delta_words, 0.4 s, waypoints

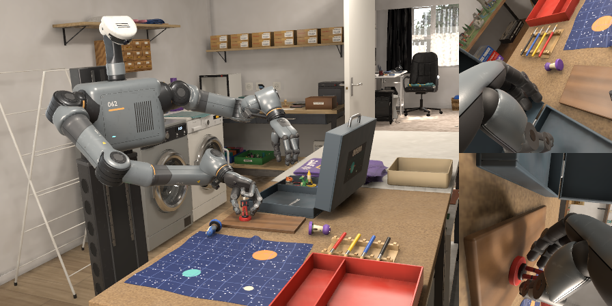R 26 505 1591, 0 64 -77, 100 0 0, 28, tips 16 22 124, 25 67 125, 6 67 125, -13 42 58. L 161 362 1671, 1 100 0, -49 0 87, 44, tips 16 -16 124, 26 -77 125, 6 -77 124, -13 -40 67. Base. Camera 546, -1 19 98, 100 5 0

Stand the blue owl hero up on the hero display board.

R up 41 away 36 open 9t500498500i500506500m500507500r500499507 L right 0t500500500i500499500m500500500r500500499 B500500500
